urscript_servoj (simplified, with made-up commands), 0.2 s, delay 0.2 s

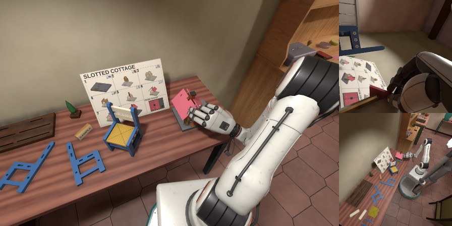R joints 45 35 133 28 136 99, 475 -17 146, 80 54 -24, -23 65 72, 1, tips 21 56 177, 33 78 178, 9 78 178, -14 60 80, -31 59 72. Torso joints 485. Base. Camera 17 147 726, 63 -7 -78, -10 -99 0
servoj([0.7935, 0.6124, 2.3261, 0.4899, 2.3738, 1.7222])
rq_move(254)
set_thumb([0.021, 0.056, 0.177])
set_index([0.033, 0.078, 0.178])
set_middle([0.009, 0.078, 0.178])
set_ring([-0.014, 0.060, 0.080])
set_little([-0.031, 0.059, 0.072])
set_torso([0.485])
set_base([0.000, 0.000, 0.0000])

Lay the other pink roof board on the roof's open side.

servoj([0.7981, 0.5879, 2.3493, 0.5349, 2.3335, 1.7710])
rq_move(255)
set_thumb([0.023, 0.072, 0.171])
set_index([0.032, 0.071, 0.176])
set_middle([0.008, 0.069, 0.174])
set_ring([-0.015, 0.060, 0.079])
